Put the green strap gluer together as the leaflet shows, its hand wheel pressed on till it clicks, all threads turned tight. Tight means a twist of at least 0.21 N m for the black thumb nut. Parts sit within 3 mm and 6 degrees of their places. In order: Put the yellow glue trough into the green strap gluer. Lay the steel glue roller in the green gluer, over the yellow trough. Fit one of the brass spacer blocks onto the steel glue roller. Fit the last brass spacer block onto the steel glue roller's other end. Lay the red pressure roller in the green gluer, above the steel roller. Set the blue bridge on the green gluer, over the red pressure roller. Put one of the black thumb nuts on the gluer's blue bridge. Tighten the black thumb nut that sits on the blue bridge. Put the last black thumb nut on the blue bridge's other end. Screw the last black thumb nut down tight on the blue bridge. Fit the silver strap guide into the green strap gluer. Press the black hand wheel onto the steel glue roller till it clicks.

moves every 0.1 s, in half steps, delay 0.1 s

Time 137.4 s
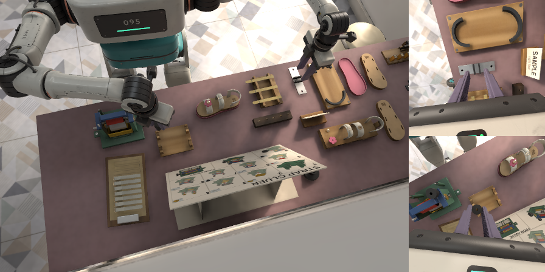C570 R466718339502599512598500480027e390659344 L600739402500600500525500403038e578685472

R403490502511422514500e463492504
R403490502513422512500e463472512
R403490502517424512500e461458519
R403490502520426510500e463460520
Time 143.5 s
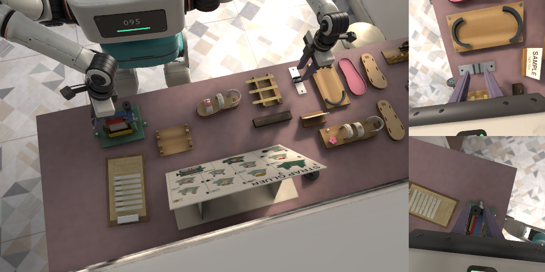C570 R422720340470594484453500588035e380624369 L600739401500600500525500403038e578685472

R496498507505394497500e409520510
R494500506507394498500e403534508
R493500504508394500500e402548508
R493500504508396500500
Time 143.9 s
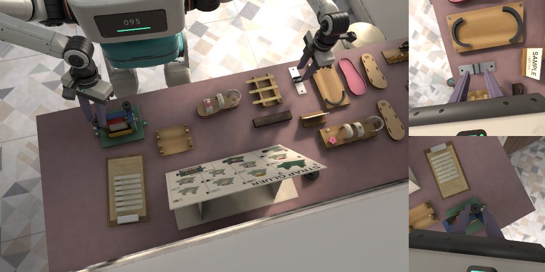C570 R422720340496596471401501516035e354632371 L600739402500600500525500403038e578685472

R493500502510396503500
R494500500507394504500e435562501
R495502496506394506500
R497502497506394506500
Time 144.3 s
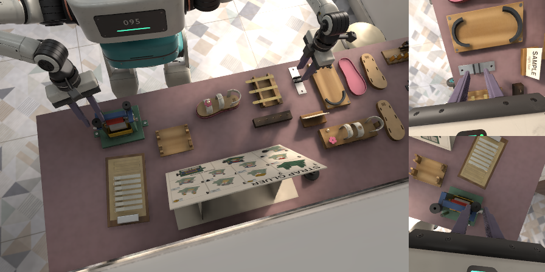C570 R421720340515597481420500440035e339645372 L600739402500600500525500403038e578685472

R499502498504394507500e489534488
R501500496502394507500
R501500496502394509500
R501502496500394508500e523512472
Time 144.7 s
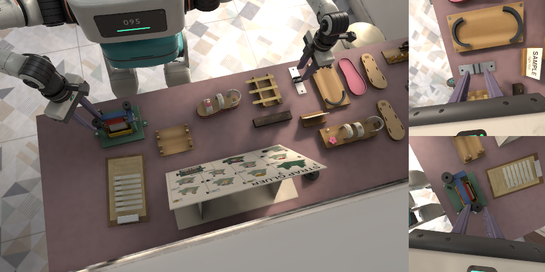C570 R421720340518598498488500401035e339652368 L600739402500600500525500403038e578685472

R503502497500394508500
R504500499498394508500
R504500499496394507500e531504472
R502502499494394505500
